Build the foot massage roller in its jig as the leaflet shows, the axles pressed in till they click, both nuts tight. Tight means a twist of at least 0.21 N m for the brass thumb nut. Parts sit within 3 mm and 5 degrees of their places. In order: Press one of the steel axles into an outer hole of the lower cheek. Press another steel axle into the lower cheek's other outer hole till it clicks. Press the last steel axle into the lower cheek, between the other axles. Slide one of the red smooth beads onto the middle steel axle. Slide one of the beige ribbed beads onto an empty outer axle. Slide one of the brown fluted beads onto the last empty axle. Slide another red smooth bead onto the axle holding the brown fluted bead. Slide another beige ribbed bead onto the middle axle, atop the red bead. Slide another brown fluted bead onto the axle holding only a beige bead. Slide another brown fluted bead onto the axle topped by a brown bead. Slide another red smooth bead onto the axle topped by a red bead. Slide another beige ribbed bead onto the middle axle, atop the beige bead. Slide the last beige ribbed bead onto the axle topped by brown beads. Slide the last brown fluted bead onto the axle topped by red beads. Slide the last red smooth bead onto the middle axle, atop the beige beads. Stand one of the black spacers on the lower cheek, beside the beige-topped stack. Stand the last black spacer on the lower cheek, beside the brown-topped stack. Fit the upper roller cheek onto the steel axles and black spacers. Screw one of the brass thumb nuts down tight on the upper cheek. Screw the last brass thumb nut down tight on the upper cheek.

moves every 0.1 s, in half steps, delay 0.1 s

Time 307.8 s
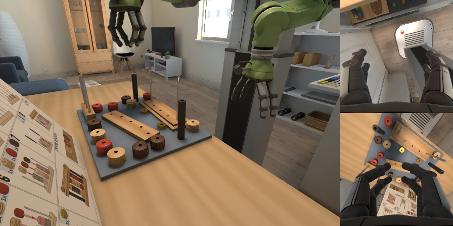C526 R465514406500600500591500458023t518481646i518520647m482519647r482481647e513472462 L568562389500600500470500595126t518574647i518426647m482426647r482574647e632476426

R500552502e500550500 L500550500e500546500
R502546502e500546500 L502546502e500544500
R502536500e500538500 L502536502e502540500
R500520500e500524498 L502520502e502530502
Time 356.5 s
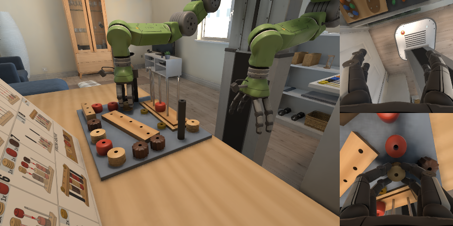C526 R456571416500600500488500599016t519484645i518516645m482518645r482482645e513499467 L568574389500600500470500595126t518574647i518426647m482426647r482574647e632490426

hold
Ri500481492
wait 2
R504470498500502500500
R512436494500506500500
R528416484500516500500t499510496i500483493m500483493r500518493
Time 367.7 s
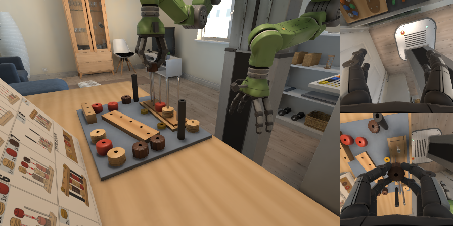C526 R483533417500600500589500545018t519483646i518517646m482517646r482482646e526492477 L568574389500600500470500595126t518574647i518426647m482426647r482574647e632490426

R500538500
R500552500
R500564500
R500574500t499510496i501487495m501486495r501512496
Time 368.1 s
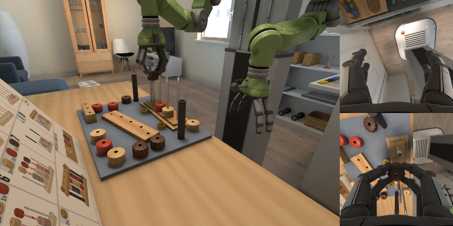C526 R483544417500600500589500545018t519483646i518517646m482517646r482482646e526497478 L568574389500600500470500595126t518574647i518426647m482426647r482574647e632490426

R500578500t499511495i501486494m501485494r501513495
R500576502t499512495i501485494m501484494r501514495
R500558502i501485495m501484494r501514495
R500540500t499513495i501484494m501483493r501515494
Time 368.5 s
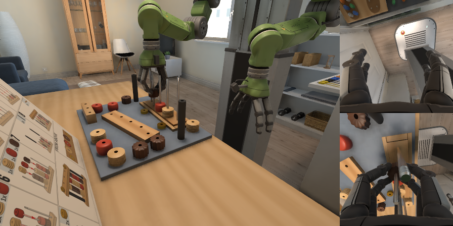C526 R483558417501600500589499545017t519484646i518517646m482517646r482482646e527503479 L568574389500600500470500595126t518574647i518426647m482426647r482574647e632490426

R500520502i501484494m501482493r501515494
Ri501484493m501482493r501515494
R500500500t499512495i501484494m501483493r501515495
R500500500t499510496i501486495m501485494r501512496
Rt499506498i501492497m501491497r501507498
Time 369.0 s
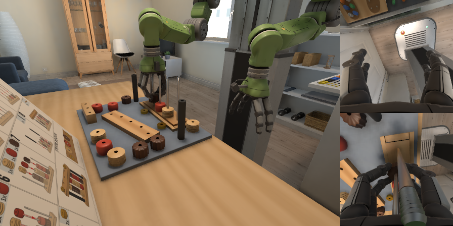C526 R483562417500600500589500545017t519484646i518517646m482517646r482483646e528505479 L568574389500600500470500595126t518574647i518426647m482426647r482574647e632490426

Rt500502499i500497499m500497499r500503499
R500498500t500500499i500501500m500501500r500500499
R500496500t500499500i500501500m500501500r500499500
R500490500t500499500i500501500m500501500r500499500
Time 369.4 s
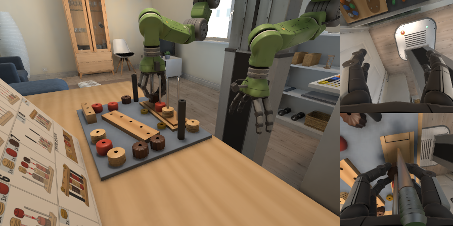C526 R483562417500600500589500545020t519482646i518518646m482518646r482481646e528505479 L568574389500600500470500595126t518574647i518426647m482426647r482574647e632490426

R498464500500498500500t500498500i500502500m500502500r500498500
R494436500500496500500t500494500i500506500m500506500r500494500
R490414500500494500500t499488500i500512500m500512500r500488500
R486402500502492500500t499491500i500509500m500512499r500491500
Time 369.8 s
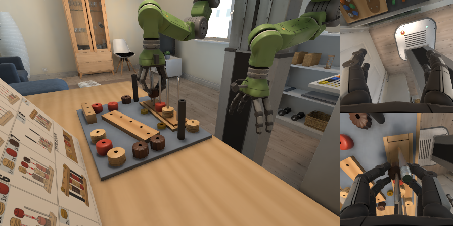C526 R483554416500600499589500546026t519479646i518521646m482521647r482479646e527502479 L568574389500600500470500595126t518574647i518426647m482426647r482574647e632490426

R484400500502490498500m500506500
R482410500502490498500i500501500m500501500r500499500
R474436500502484500500
R462468497500476500500
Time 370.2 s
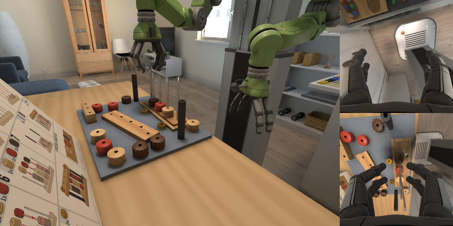C526 R479533416500600500585500552044t519470646i518530646m482531646r482470646e524492475 L568574389500600500470500595126t518574647i518426647m482426647r482574647e632490426

R444514497500466500500
R430552497500456500500
R424568497500452500500
R424570497500452502500
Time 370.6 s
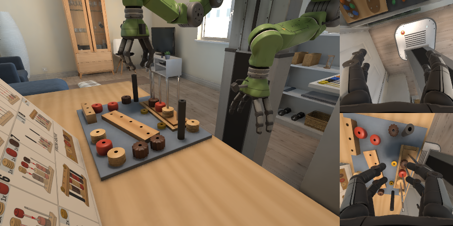C526 R466537416501600500566499575044t519470646i518530646m482530646r482470646e516492468 L568574389500600500470500595126t518574647i518426647m482426647r482574647e632490426

R424572497498452502500
R426570497498454502500
R434564497498458502500
R446556497498466504500
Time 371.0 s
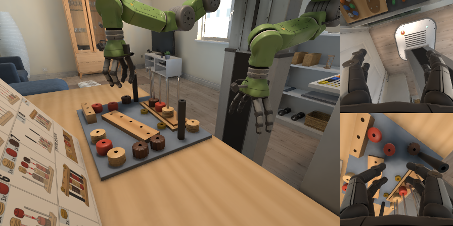C526 R451550415502600501539499592044t519470646i518530646m482530646r482470646e509494464 L568574389500600500470500595126t518574647i518426647m482426647r482574647e632490426

R464546500498476504500
R480534500498486502500
R492518500498494502500
hold
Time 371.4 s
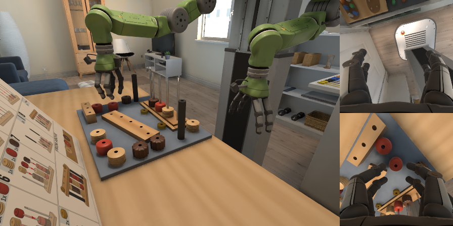C526 R442561414501600501521499598044t519470646i518530646m482530646r482470646e503496461 L568574389500600500470500595126t518574647i518426647m482426647r482574647e632490426

R502500502
hold
hold
hold
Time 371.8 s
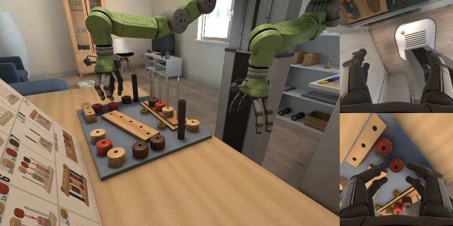C526 R442562415500600500520500598044t519470646i518530646m482530646r482470646e503496461 L568574389500600500470500595126t518574647i518426647m482426647r482574647e632490426

R500516500t500505500i500495500m500495500r500505500
R500532500t500510500i500489500m500489500r500510500
R502538502t500511500i500488500m500488500r500511500
R502536502t500502500i500499500m500499500r500501500
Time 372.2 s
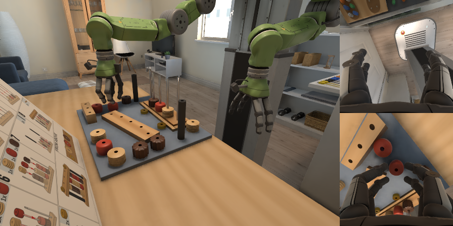C526 R442566414501600500520500598030t519477646i518523647m482523647r482476646e503497461 L568574389500600500470500595126t518574647i518426647m482426647r482574647e632490426

R500524500t500505499i500493498m500493498r500507498
R502514500t500506498i500491497m500491497r500509497
Rt500507498i500489497m500489497r500511497
Rt500506498i500490497m500489497r500510497
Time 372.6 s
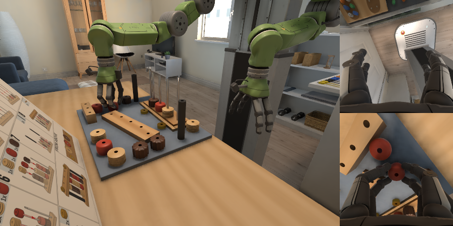C526 R442571414500600500520500598021t519482646i518519646m482519646r482481645e502499461 L568574389500600500470500595126t518574647i518426647m482426647r482574647e632490426

Rt500507498i500489496m500488496r500511497
Rt500508497i500488496m500487496r500513496
Ri500487495m500486495
Rt499509497i500486495m500485495r500514495
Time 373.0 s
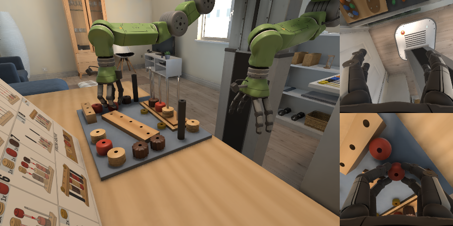C526 R442571414500600500520500598019t519483645i518517645m482518645r482482645e502499461 L568574389500600500470500595126t518574647i518426647m482426647r482574647e632490426

Rt499510496i500484494m500484494r500515494
Rt499511496i500483494m500483494r500517494
R502496502i500482493m500482493r500518493
R504474502500502500500t499512495m500481492r500519492
R510446500500506500500t499508497i500487495m500487495r500514495
R532430500500518500500t499509497m500486495r500515495
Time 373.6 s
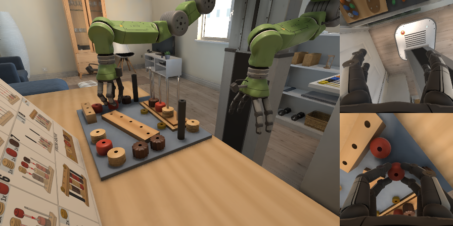C526 R443565415500600500522500598018t519483645i518517645m482517645r482482645e504498462 L568574389500600500470500595126t518574647i518426647m482426647r482574647e632490426

R554424503500532500500t499511496i500484494m500483494r500517494
R566424503502538500500t499513495i500482492m500481492r500519492
R570426503502540498500i500481492m500480492r500521492
R570428503500542498500
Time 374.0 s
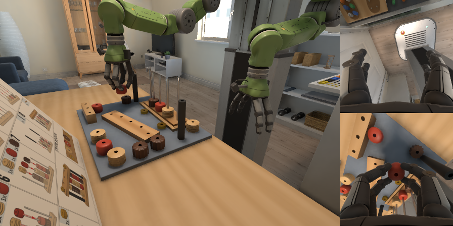C526 R454551415499600500544501590018t519483645i518517645m482517645r482482645e511496465 L568574389500600500470500595126t518574647i518426647m482426647r482574647e632490426

R570430503500544498500
R570430503502542498500
R570434503502542498500
R568450503502540498500
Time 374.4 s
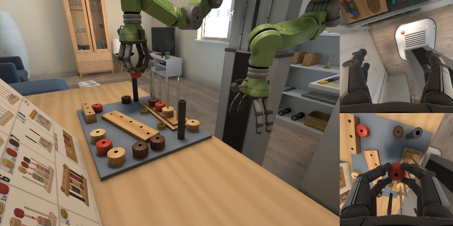C526 R469535416499600499570501572018t519483645i518517645m482517645r482482646e519493471 L568574389500600500470500595126t518574647i518426647m482426647r482574647e632490426

R562470503502538496500
R548488503500530496500
R534500500500520498500
R518504500502512498500t499511496i500484494m500483494r500517493
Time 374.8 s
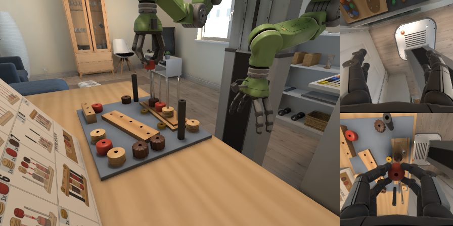C526 R482530416499600499586501552018t519483645i518517645m482517645r482482646e525491475 L568574389500600500470500595126t518574647i518426647m482426647r482574647e632490426

Rt499508497i500488496m500487495r500513495
hold
hold
hold
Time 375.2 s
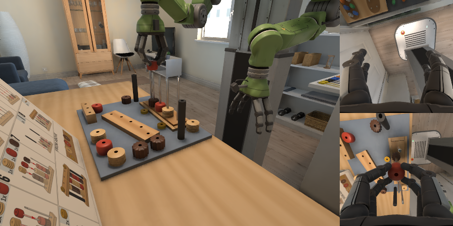C526 R483530416500600500587500549018t519483646i518517646m482518646r482482646e525491476 L568574389500600500470500595126t518574647i518426647m482426647r482574647e632490426

R500508502
R500516502
R500518500
R500522500
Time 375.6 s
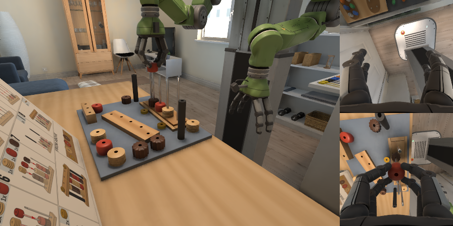C526 R483532417500600500587500549018t519483646i518517646m482518646r482482646e525492476 L568574389500600500470500595126t518574647i518426647m482426647r482574647e632490426

R500538500
R500552500
R500560500e508524510
R500562500t499510496i501485494m501484494r501516494e508524510 Le500498500
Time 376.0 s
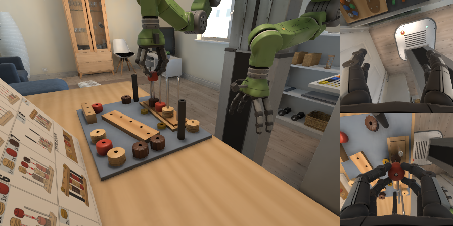C526 R483543416500600501587499549019t519483645i518517646m482518646r482482646e526498477 L568574389500600500470500595126t518574647i518426647m482426647r482574647e632490426

R500564502t499512495i501483493m501482492r501518492
R500562502t499513495i501480492m501480492r501521491
R500552500i501481492m501480492r501520491
R500538500i501481492m501480492r501520492
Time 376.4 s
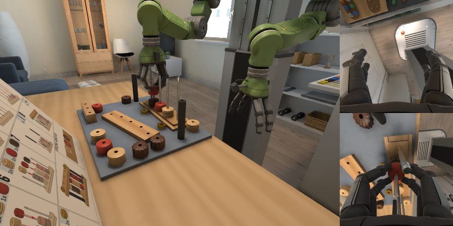C526 R483556417500600501587499549018t519483645i518517645m482517645r482483645e527503478 L568574389500600500470500595126t518574647i518426647m482426647r482574647e632490426

R502520500i501481492m501480492r501520492
Rt499510496i501484494m501483493r501517493
Rt499508497i501488496m501487495r501513495
Ri501488496m501487495r501513495
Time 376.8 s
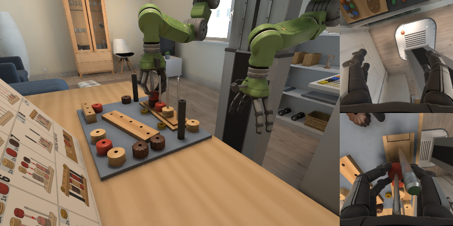C526 R483559416500600500587500549018t519483645i518517646m482518646r482482645e527504479 L568574389500600500470500595126t518574647i518426647m482426647r482574647e632490426

Rt499506498i501490497m501490497r501510497
Rt500502499i500496499m500496499r500504499
Rt500499500i500500499m500501500r500499500
R500498502i500501500
R498492500t500499500i500502500m500502500r500499500
R498466498t500498500i500502500m500502500r500499500
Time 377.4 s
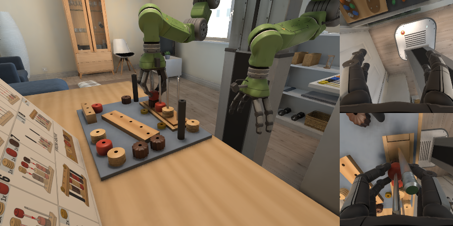C526 R483559417500600500587500549022t519481646i518519646m482519646r482480646e527504479 L568574389500600500470500595126t518574647i518426647m482426647r482574647e632490426

R498438496t500494500i500506500m500506500r500495500
R494416492t499490500i500511500m500509500r500491500
R490406486500500500500i500509500
R488410482i500505500
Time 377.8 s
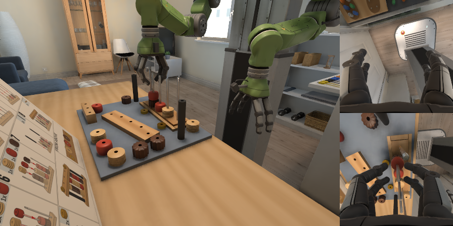C526 R482544415500600500587500549038t519473646i518527646m482526646r482474646e526500477 L568574389500600500470500595126t518574647i518426647m482426647r482574647e632490426

R484424474t500499501r500498501e478448468 Le502500500
R471460454e469462454
R459498435e459484439
R453524425
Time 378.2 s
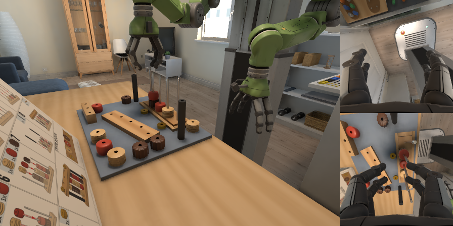C526 R476532405500600500587500549043t518470647i518530646m482529646r482470647e518490465 L568574389500600500470501595126t518574647i518426647m482426647r482574647e632490426

R449532421
R449534419498502502500
R449536419
R451536419
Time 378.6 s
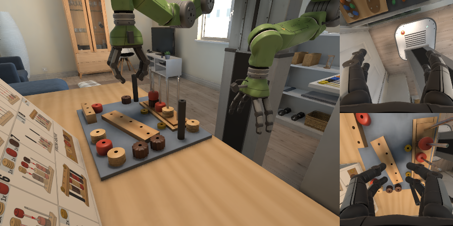C526 R466539389501600501588499548043t518471647i518530646m482529646r482470647e510491453 L568574389500600500470500595126t518574647i518426647m482426647r482574647e632490426

R451534421
R451534421496502502500
R451534423
R455534429
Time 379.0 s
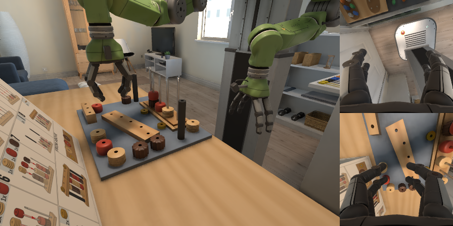C526 R454548370501600502588498547043t518471647i518530646m482529646r482470647e496485433 L568574389500600500470501595126t518574647i518426647m482426647r482574647e632490426

R463532441
R475528460
R484522478
R494514492
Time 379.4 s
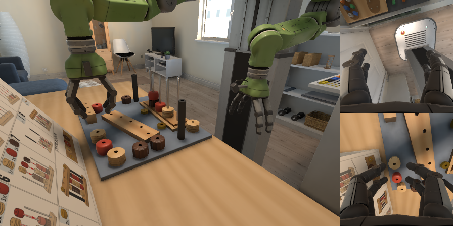C526 R448553360501600501588499547043t518471647i518530646m482529646r482470647e491479424 L568574389500600500470500595126t518574647i518426647m482426647r482574647e632490426

hold
hold
hold
R500502500
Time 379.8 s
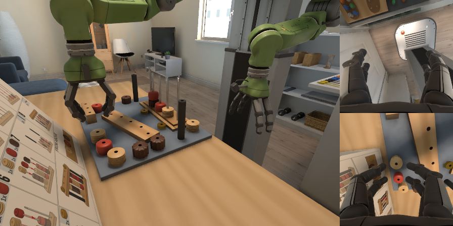C526 R448555360500600500588500547043t518471647i518530646m482529646r482470647e490478423 L568574389500600500470500595126t518574647i518426647m482426647r482574647e632490426

R500510500e498510498 L500510502e500510500
R500522502e500526500 L500524502e500526500
R502532504e500536502 L502532502e500536500
R502528502e500532500 L502528502e500532500
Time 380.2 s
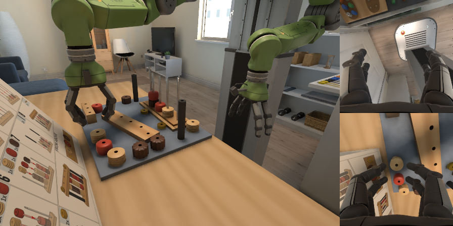C526 R447559359500600500588500547043t518471647i518530646m482529646r482470647e490481423 L568578389500600500470500595126t518574647i518426647m482426647r482574647e632493426

R502516502e500518500 L500516502
Re498504500
hold
hold
R500516502t500502500r500502500
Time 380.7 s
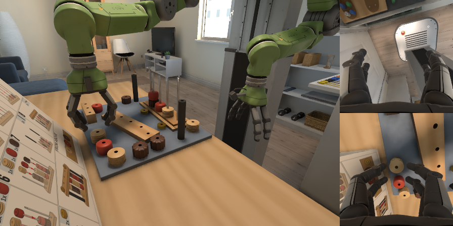C526 R448562359500600500588500547043t518471647i518530646m482529646r482470647e490485423 L568581389500600500470500595126t518574647i518426647m482426647r482574647e632497426

R500532504t500507500i500494501m500494501r500507500
R500536504t500512500i500489501m500489501r500513500
R500534502t500511500i500488500m500489500
R502524502t500506500i500494500m500494500r500506500
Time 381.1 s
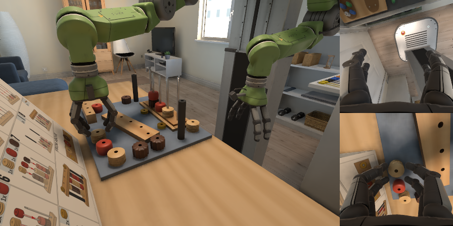C526 R448567360500600500588500547032t518478647i518525647m482525647r482477647e489485422 L568581389500600500470500595126t518574647i518426647m482426647r482574647e632497426

R502512502t500502499i500498499m500498499r500502499 L502500502
Rt500507497i500490496m500489496r500510496
Rt500512495i500482493m500482493r500517493
Rt500515494i500478492m500478492r500521491
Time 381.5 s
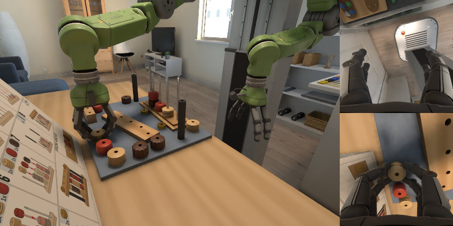C526 R448571360500600500588500547022t519482647i518520647m482520646r482482647e488484421 L568581389500600500470500595126t518574647i518426647m482426647r482574647e632497426

Rt500515493i500478491m500478491r500522490
R500500502t499515494r500521491
hold
hold
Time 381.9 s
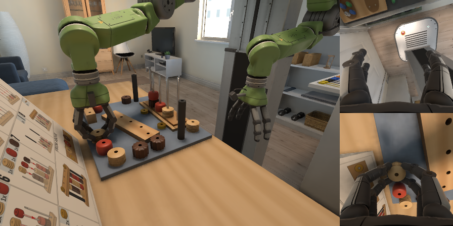C526 R448571360500600500588500547018t520484646i518518646m482518646r482484646e488484421 L568581389500600500470500595126t518574647i518426647m482426647r482574647e632497426

L500498502
R502490502e500490500 L500488502e500490500
R502474502e500474500 L502474502e500474500
R500462502e500464500 L502466502e500464500
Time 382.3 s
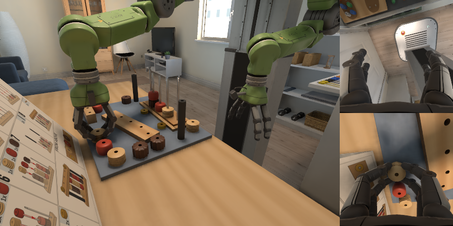C526 R448570360500600500588500547018t519484646i518518646m482518646r482484646e488483420 L568579389500600500470500595126t518574647i518426647m482426647r482574647e632496426

R500466504e500468500 L502470502e498468500
R502482504e498482500 L500482502
R502494502e500494500 L500494502
hold
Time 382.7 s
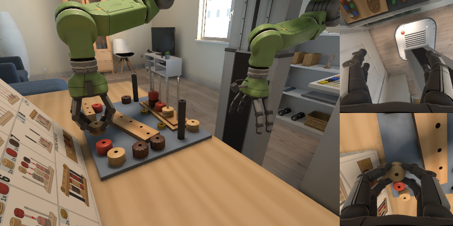C526 R448564360500600500588500547018t519484646i518518646m482518646r482484646e488477421 L568574389500600500470500595126t518574647i518426647m482426647r482574647e632490426

Ri501480492m501480492r501520492
hold
hold
R512488514e516540522
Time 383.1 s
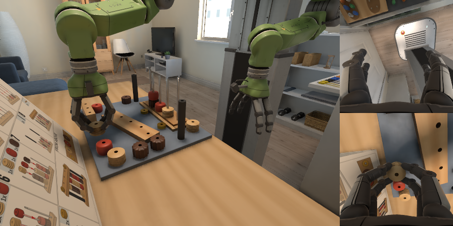C526 R448564359500600500588500547018t519484646i518518646m482518646r482484646e488477421 L568574389500600500470500595126t518574647i518426647m482426647r482574647e632490426

R528474530e535574548
R543464549
R553452559500498500500t498514494i501480492m501480492r501519492
R559450563
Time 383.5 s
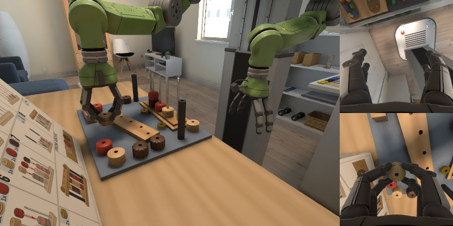C526 R456557369499600499588501548018t519484646i518518646m482518646r482484646e498493434 L568574389500600500470500595126t518574647i518426647m482426647r482574647e632489426

R559448561502498498500i501481492m501480492r501519492
R559450561502498498500i501481492m501480492r501519492
R557450561502498498500i501481492m501480492r501519492
R557450561i501480492m501480492r501519492
